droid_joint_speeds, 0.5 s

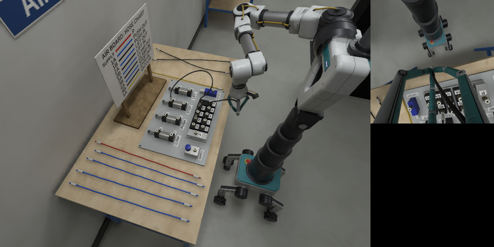R joints 75 28 -97 139 80 -93 71, 280 -20 977, -15 -10 -98, 74 65 -18, 3, tips 0 -6 200, 8 4 200, -7 5 200. Torso joints 490. Base. Camera 331 692 1841, 17 -53 -83, -95 -30 -1

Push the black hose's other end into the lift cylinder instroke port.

[0.31, 0.25, 0.38, -0.11, 0.25, -0.07, -1.05, 1.00, 0.000, 0.000, 0.000, 0.000, 0.000, 0.000, 0.000, 0.000, 0.000, 0.000, 0.000, 0.000, 0.000]
